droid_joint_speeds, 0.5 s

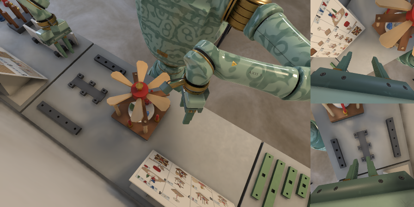R joints 38 68 -27 117 120 -108 -15, 415 -326 231, 10 28 -96, 99 -8 8, 24. L joints 110 55 -95 130 122 -113 55, 411 235 313, 23 12 -96, -80 -54 -26, 60. Torso joints 348. Base. Camera 642 237 832, -36 -18 -92, -54 84 5

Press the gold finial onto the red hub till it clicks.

[0.00, 0.00, 0.00, 0.00, 0.00, 0.00, 0.00, 0.78, -0.37, 0.43, -0.02, -0.01, -0.55, 0.24, -0.41, 0.45, 0.000, 0.000, 0.000, 0.000]
